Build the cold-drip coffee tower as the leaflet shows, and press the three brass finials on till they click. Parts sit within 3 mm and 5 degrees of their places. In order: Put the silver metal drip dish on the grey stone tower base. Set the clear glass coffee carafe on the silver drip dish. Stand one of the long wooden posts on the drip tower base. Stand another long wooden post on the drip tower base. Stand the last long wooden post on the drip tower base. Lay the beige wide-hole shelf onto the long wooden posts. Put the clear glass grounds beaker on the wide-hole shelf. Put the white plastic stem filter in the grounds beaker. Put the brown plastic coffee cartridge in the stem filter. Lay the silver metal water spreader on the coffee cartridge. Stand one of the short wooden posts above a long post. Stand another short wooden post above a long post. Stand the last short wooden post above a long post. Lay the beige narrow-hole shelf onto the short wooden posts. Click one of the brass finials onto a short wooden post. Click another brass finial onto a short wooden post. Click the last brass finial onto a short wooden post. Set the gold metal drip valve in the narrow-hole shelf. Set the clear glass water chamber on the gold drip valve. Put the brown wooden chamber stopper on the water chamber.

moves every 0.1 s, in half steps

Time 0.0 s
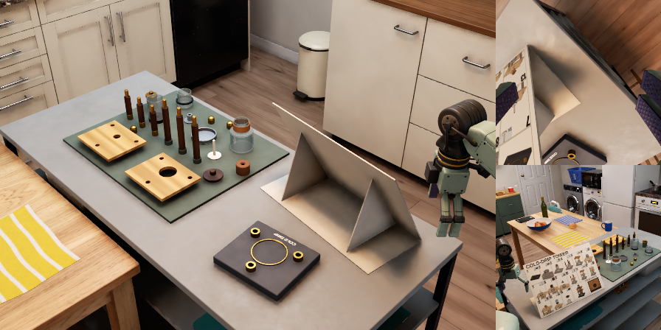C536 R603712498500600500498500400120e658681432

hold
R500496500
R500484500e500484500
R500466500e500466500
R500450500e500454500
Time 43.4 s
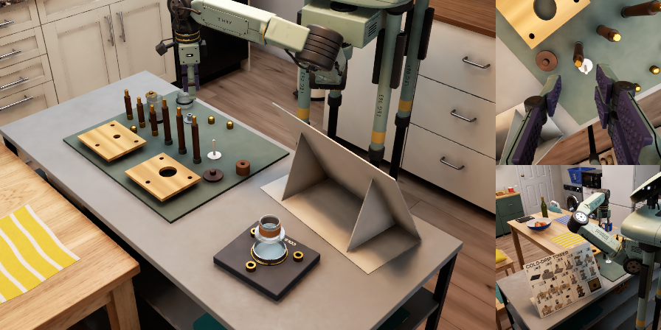C536 R459694611500600500485500599038e541648576

hold
R502518501e499518488
R503538499e493542474
R501560498e485568462
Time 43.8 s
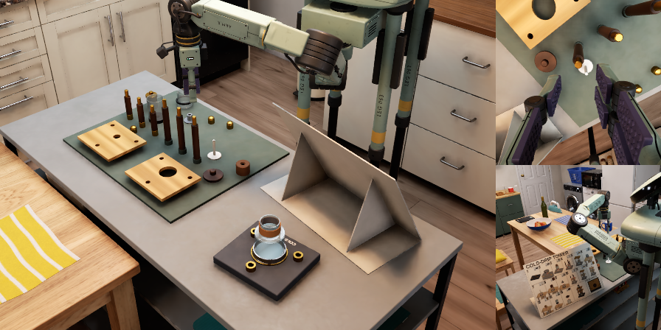C536 R459697611500600500485500599038e540652574

R500572500e486568464
R499578502e493552474
R499574502
R500548500
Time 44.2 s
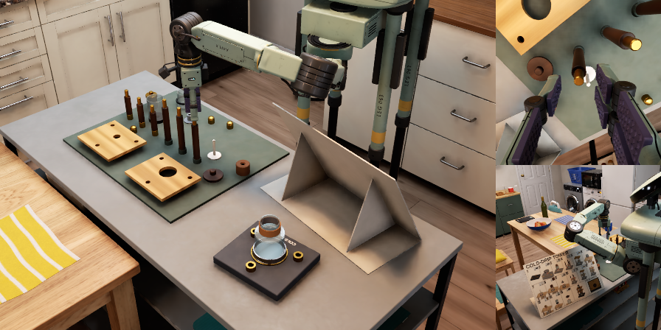C536 R459712611501600500485500599038e538663568

hold
hold
hold
R500500500
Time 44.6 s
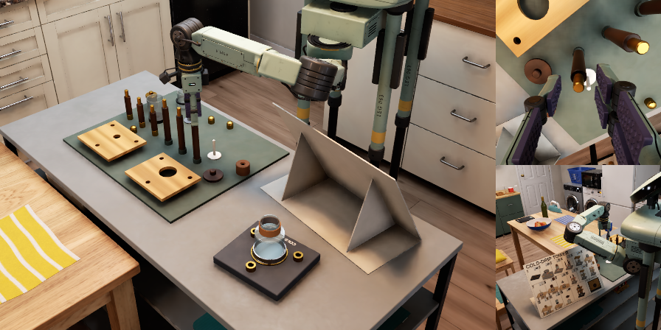C536 R459715611500600500485500599038e538664568

Re511474510
Re517452520
Re520440528
Re519442529
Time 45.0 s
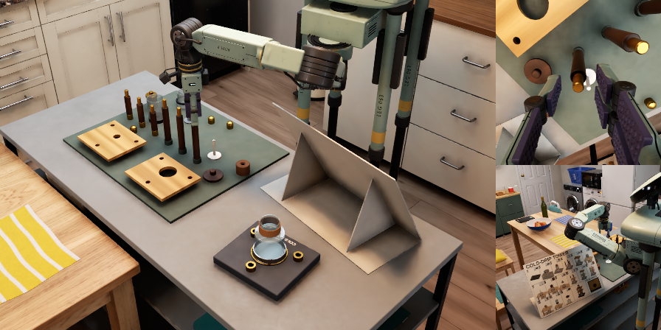C536 R459715611500600500485500599038e540656571

Re516446530
hold
hold
hold
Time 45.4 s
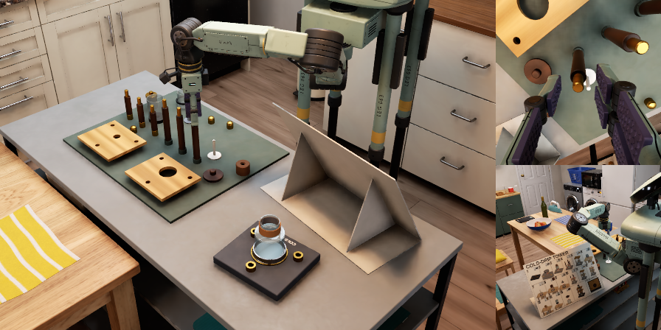C536 R459715611500600500485500599038e542649575

R500532500e494530481
R500560500e486562464
R500562500e486566464
R500540500500500500492e492548476
